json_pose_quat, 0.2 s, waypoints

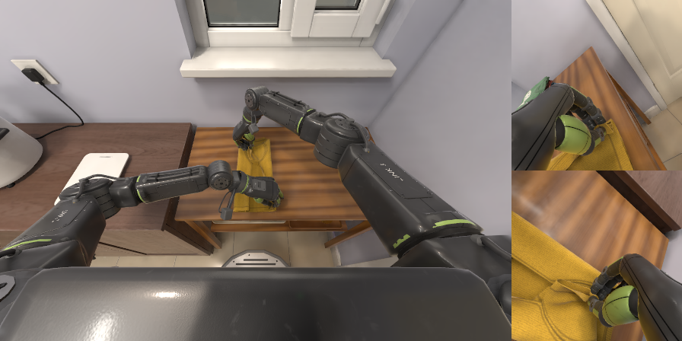R 564 26 37, 0 -35 -94, 3 94 -35, 0, tips 16 43 121, 20 59 124, 4 58 124, -12 56 122, -27 58 110. L 320 -52 26, 0 -25 -97, 2 97 -25, 0, tips 16 -42 122, 21 -57 125, 4 -56 124, -12 -53 122, -28 -55 110. Base. Head 0 57. Camera 93 1 596, 54 0 -84, 0 -100 0
{"right": {"position": [0.564, 0.026, 0.037], "rotation": [0.002, 0.017, 0.984, -0.176], "gripper": 0.000, "thumb": [0.016, 0.043, 0.121], "index": [0.020, 0.059, 0.124], "middle": [0.004, 0.058, 0.124], "ring": [-0.012, 0.056, 0.122], "little": [-0.027, 0.058, 0.110]}, "left": {"position": [0.320, -0.052, 0.026], "rotation": [0.002, 0.010, 0.992, -0.127], "gripper": 0.000, "thumb": [0.016, -0.042, 0.122], "index": [0.021, -0.057, 0.125], "middle": [0.004, -0.056, 0.124], "ring": [-0.012, -0.053, 0.122], "little": [-0.028, -0.055, 0.110]}, "base": [0.000, 0.000, 0.000], "head": [0.001, 1.002]}

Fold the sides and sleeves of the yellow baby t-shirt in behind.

{"right": {"position": [0.564, 0.029, 0.037], "thumb": [0.016, 0.046, 0.120], "index": [0.021, 0.056, 0.123], "ring": [-0.012, 0.057, 0.122]}, "left": {"thumb": [0.016, -0.048, 0.120], "index": [0.021, -0.051, 0.123], "middle": [0.004, -0.055, 0.124], "ring": [-0.012, -0.052, 0.122]}}
